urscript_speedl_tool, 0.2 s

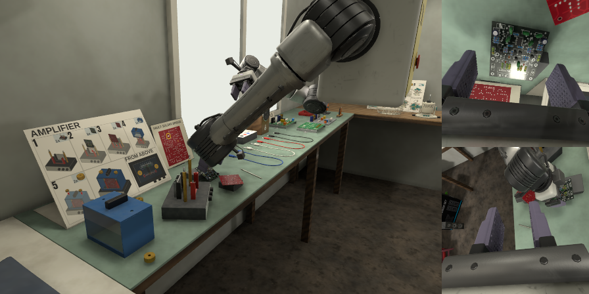R 73 137 1163, -26 57 -78, -83 28 48, 36. L -40 398 1079, -30 94 19, -55 0 -84, 94. Base. Camera 1209, 0 29 96, 100 0 0

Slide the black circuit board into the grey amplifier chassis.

speedl(in_tool([0.000, 0.000, 0.000, 0.00, 0.00, 0.00]), a=5) # right
rq_move(156) # right
speedl(in_tool([-0.021, 0.002, 0.086, 0.03, 0.04, 0.03]), a=5) # left
rq_move(0) # left
set_base([0.000, 0.000, 0.00])
